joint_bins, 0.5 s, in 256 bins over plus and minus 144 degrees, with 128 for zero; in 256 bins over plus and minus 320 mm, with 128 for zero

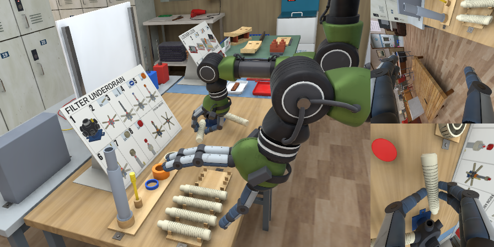R joints 12 -7 97 -9 -98 -13, 458 -316 72, 50 -9 -86, 87 9 49, 18, tips 0 -17 144, 12 18 146, -12 18 146. L joints 1 -40 141 0 -84 -1, 355 224 246, 83 1 -56, -56 0 -83, 126, tips 0 75 145, 12 -74 147, -12 -74 147. Torso joints 754. Base. Camera 257 630 590, 24 -86 -45, -97 -22 -10

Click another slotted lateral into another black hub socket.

132 129 125 130 130 131 8 128 128 128 128 128 128 128 128 128 128 128 128 128 128 128 255 128 128 128 128 128 128 128 128 128 128 128 128 128
